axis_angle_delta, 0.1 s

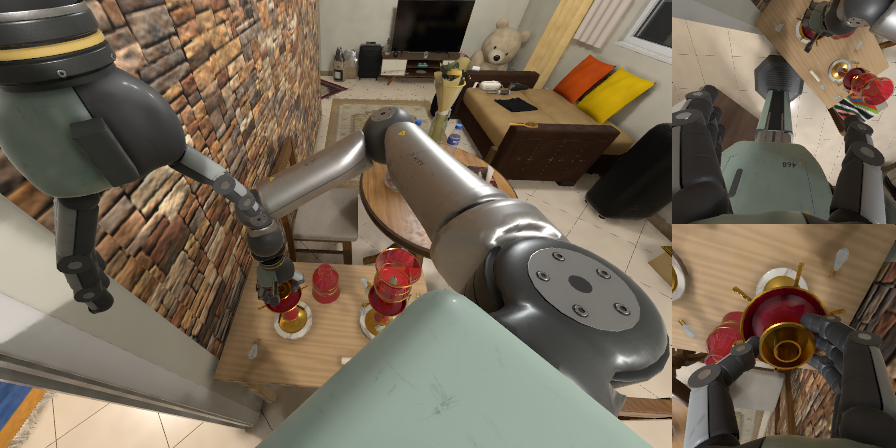R 465 -141 225, 1 0 -100, 43 90 0, 49, tips 0 -31 144, 23 26 146, 0 36 147, -23 28 146. L 335 -29 671, 0 0 -100, 0 -100 0, 126, tips 0 76 145, 23 -74 147, 0 -74 147, -23 -74 147. Base. Camera 116 -52 863, 52 -42 -74, -63 -78 0

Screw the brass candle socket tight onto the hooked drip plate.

right position: -0.1 0.0 -0.5; rotation: -0.42 0.86 -0.30 0.1; gripper: 3.4; thumb: 0.0 2.1 -0.4; index: 0.0 -0.1 0.1; middle: 0.0 -1.9 -0.3; ring: 0.0 -0.2 0.1
left position: 0.0 0.0 0.0; rotation: -0.80 -0.59 0.06 0.1
base: 0.0 0.0 0.0
